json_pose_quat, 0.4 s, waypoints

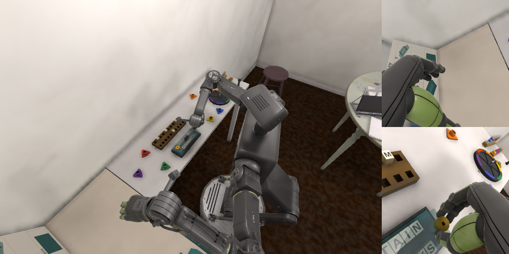R 384 -158 66, 2 0 -100, 19 -98 0, 16, tips 15 31 124, 24 63 126, 6 62 125, -10 42 56, -22 42 51. L 350 491 380, 0 0 -100, -100 0 0, 96, tips 15 12 123, 21 -106 124, 4 -106 125, -13 -107 122, -28 -104 102. Base. Camera 131 643 1087, 21 -60 -77, -94 -33 0
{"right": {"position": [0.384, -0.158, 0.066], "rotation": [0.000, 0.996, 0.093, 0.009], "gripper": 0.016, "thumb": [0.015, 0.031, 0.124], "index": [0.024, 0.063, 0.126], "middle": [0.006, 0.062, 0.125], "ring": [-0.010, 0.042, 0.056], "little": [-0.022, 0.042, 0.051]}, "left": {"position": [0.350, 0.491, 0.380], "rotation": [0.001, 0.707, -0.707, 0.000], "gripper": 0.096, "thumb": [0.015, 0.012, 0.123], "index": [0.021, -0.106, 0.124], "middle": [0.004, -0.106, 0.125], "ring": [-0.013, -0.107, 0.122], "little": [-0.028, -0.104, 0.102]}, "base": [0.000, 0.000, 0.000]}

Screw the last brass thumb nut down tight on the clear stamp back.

{"right": {"position": [0.384, -0.158, 0.065], "rotation": [0.000, 0.990, -0.141, 0.007], "gripper": 0.001, "thumb": [0.017, 0.044, 0.120], "index": [0.023, 0.055, 0.123], "middle": [0.006, 0.057, 0.123], "ring": [-0.011, 0.042, 0.056], "little": [-0.021, 0.042, 0.051]}, "left": {"rotation": [0.000, 0.707, -0.707, 0.000]}}
